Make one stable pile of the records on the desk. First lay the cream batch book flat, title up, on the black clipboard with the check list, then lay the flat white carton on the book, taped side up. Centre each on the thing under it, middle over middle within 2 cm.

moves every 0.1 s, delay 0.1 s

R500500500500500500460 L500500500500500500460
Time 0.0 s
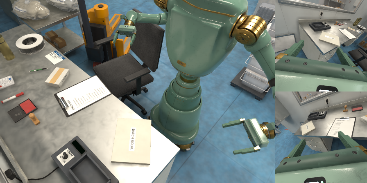C549 R481683512470535411407512536110e568674573 L599683343405532494493499600110e680670413

R501501496500498498460 L497501499499501500460
R502503491501494494460 L491504498498501500460
R503506483501490489460 L484507497496502500460
R504508476502487485460 L478510496494504501460
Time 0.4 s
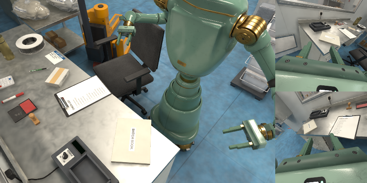C549 R481684509478537410406517530043e565674575 L596685342405531494495501600046e679671412

R506510470502484483470 L472513495493505501468
R508512465503481481500 L468515494492506501500
R508513461504480480500 L465516493490507500500
R508514459504480481500 L461518493489508500500
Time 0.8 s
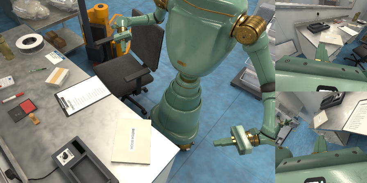C549 R484689494512541410410542507000e544675579 L583691340404529499503513599000e670675407

R508513459504482483500e445506476 L460518494489508500500e460511484
R509512461505484485500 L462518494489509500500e459508485
R508511467505487489500 L468515495491508500500
R505508475503491492500 L475510496493506499500
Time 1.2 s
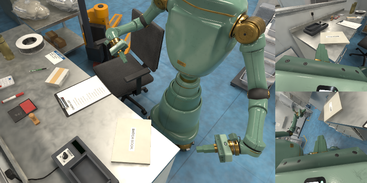C549 R487695477545540420424564489000e520677570 L566698337405529508516529594000e653680400

R503504484502495496500 L485506498495504499500
R502501494501498499500
hold
hold
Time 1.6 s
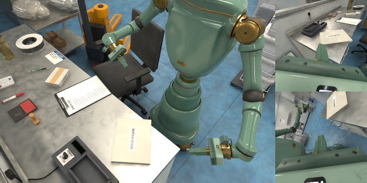C549 R488697471552539424428568486000e512677563 L561701337405530511521534592000e645679396

hold
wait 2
L500499500
hold
R500499500e499505500 Le502505500
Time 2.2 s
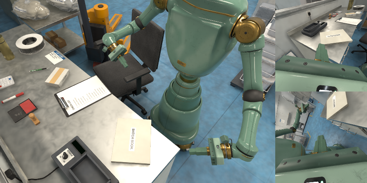C549 R488697471552539424428568486000e512677563 L561701337405530511521534592000e645679396

Re499507500
Re498507500 L500499500e504508499
Re498507501 Le504507498
Re498509501 Le504509498
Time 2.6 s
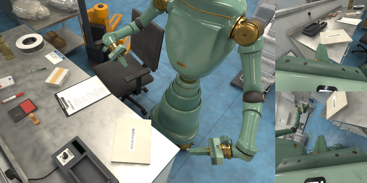C549 R488697471552539424428568486000e511680563 L561701337405530511521534592000e646682396

Re498510501 Le504510498
Re497511501 Le505511498
Re496512501 Le506512497
Re496513501 L500498501e506513496
